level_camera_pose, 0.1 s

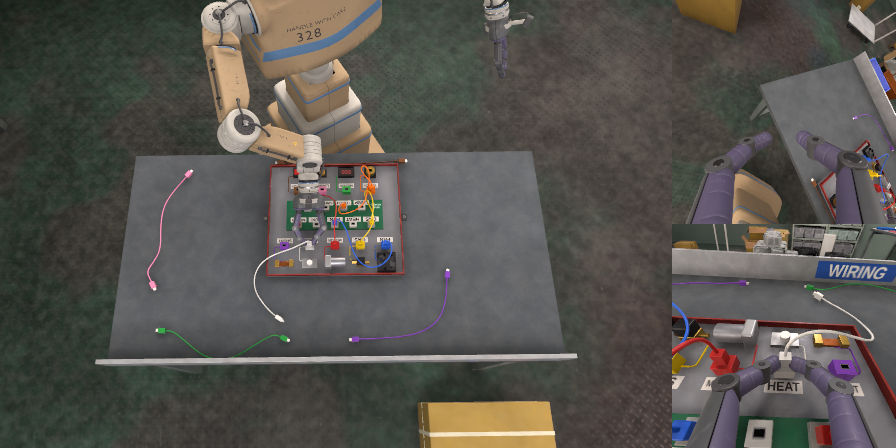R -84 1394 450, 1 53 -85, -100 -1 -1, 7, tips 0 -11 145, 0 13 146. L 460 1154 876, 28 81 -52, -37 -41 -84, 27, tips 0 22 146, 0 -22 147. Base. Camera 1437, 0 94 34, 100 0 0
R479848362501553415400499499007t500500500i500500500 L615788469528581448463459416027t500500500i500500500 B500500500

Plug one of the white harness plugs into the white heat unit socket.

R479849362501554416400499498000t500518490i500473485
